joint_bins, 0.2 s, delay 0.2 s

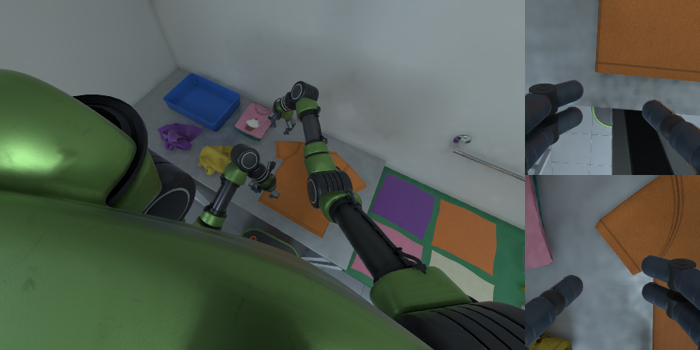R joints -33 43 57 32 -76 126, 617 191 158, 0 0 -100, -8 -100 0, 45, tips 0 -32 145, 12 30 146, -12 30 146. L joints -6 -20 137 43 -109 109, 304 126 137, 0 0 -100, -8 -100 0, 45, tips 0 32 145, 12 -31 147, -12 -31 147. Torso joints 663. Base. Head 26 66. Camera 87 28 845, 36 18 -91, 44 -90 0

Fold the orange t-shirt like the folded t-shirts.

128 128 129 128 127 128 92 128 128 128 128 128 128 128 128 128 128 128 128 128 127 128 92 128 128 128 128 128 128 128 128 128 114 128 128 128 128 128
